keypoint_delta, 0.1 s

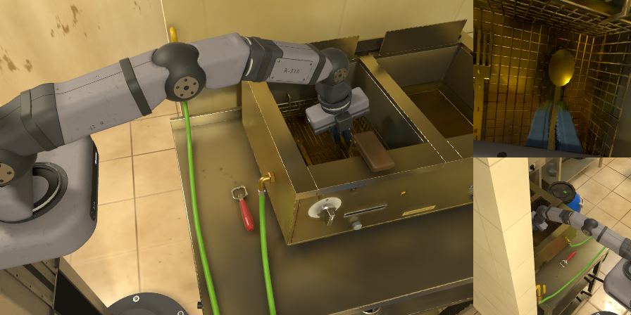R 259 664 609, 30 95 9, 92 -32 22, 9. Camera 774, -1 75 66, 100 2 0

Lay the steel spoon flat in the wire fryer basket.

R500502500508497502492503498
